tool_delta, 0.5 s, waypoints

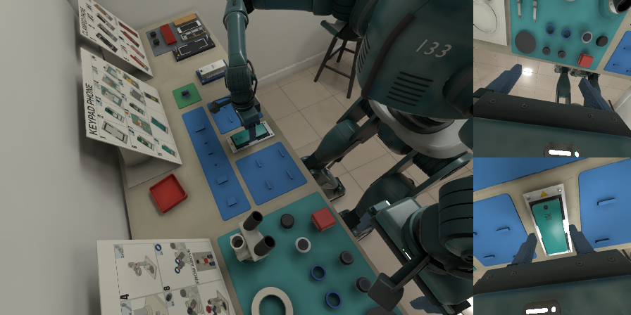R -58 622 492, 0 100 -1, -39 0 92, 62. L 175 435 61, 0 100 0, -38 0 93, 110. Base. Camera 665, -13 84 53, 99 15 0

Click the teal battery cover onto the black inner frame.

R478499402500499500518 L500500500 B500500500
